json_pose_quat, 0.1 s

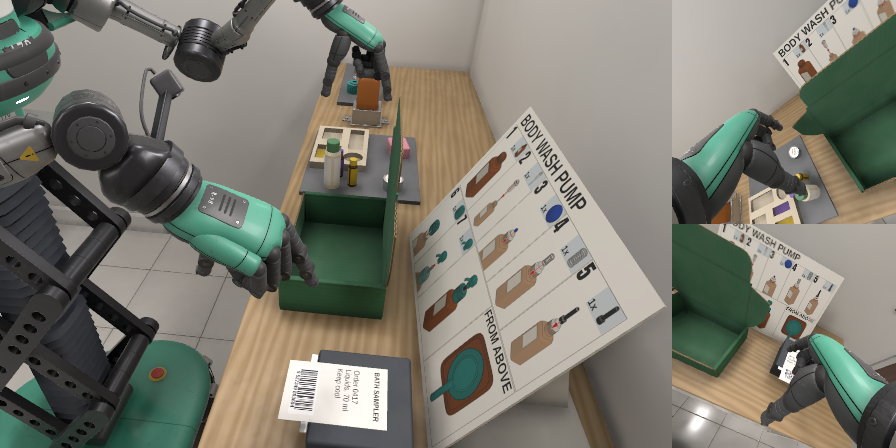R 502 -266 188, -1 24 -97, 100 0 -1, 72, tips 15 -12 123, 15 105 124, 6 44 75, -10 40 66, -21 39 60. L 580 149 243, 0 0 -100, -100 0 0, 63, tips 15 6 125, 15 -99 125, 6 -44 74, -10 -40 66, -21 -39 60. Base. Camera 611 -642 535, -6 81 -59, 99 10 4
{"right": {"position": [0.502, -0.266, 0.188], "rotation": [0.086, -0.702, -0.702, -0.082], "gripper": 0.072, "thumb": [0.015, -0.012, 0.123], "index": [0.015, 0.105, 0.124], "middle": [0.006, 0.044, 0.075], "ring": [-0.010, 0.040, 0.066], "little": [-0.021, 0.039, 0.060]}, "left": {"position": [0.580, 0.149, 0.243], "rotation": [0.000, 0.707, -0.707, 0.000], "gripper": 0.063, "thumb": [0.015, 0.006, 0.125], "index": [0.015, -0.099, 0.125], "middle": [0.006, -0.044, 0.074], "ring": [-0.010, -0.040, 0.066], "little": [-0.021, -0.039, 0.060]}, "base": [0.000, 0.000, 0.000]}

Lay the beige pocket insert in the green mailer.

{"right": {"index": [0.015, 0.106, 0.124], "little": [-0.021, 0.038, 0.060]}, "left": {"position": [0.576, 0.186, 0.229], "rotation": [0.001, 0.707, -0.707, 0.000], "gripper": 0.047, "thumb": [0.015, -0.005, 0.124], "index": [0.015, -0.087, 0.125], "middle": [0.006, -0.044, 0.075], "ring": [-0.010, -0.041, 0.066], "little": [-0.021, -0.039, 0.059]}}
